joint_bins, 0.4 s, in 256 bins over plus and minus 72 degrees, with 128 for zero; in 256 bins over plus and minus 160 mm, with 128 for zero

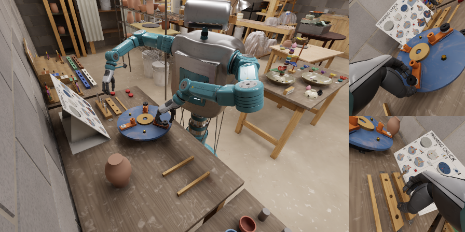R joints 113 101 -119 111 93 -42 -17, 400 -460 112, -1 0 -100, 92 39 0, 35, tips 15 22 124, 24 72 125, 6 71 126. L joints 102 30 -110 131 44 -62 80, 391 28 125, -2 -1 -100, -81 58 1, 35, tips 15 -22 124, 24 -72 125, 6 -72 125. Torso joints 293. Base. Camera 910 509 706, -61 -50 -61, -65 76 3

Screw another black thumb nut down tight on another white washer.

128 128 128 128 128 128 128 92 128 128 128 128 128 128 128 128 128 120 101 137 117 143 69 199 92 128 128 128 128 128 128 128 128 128 128 128 128 128
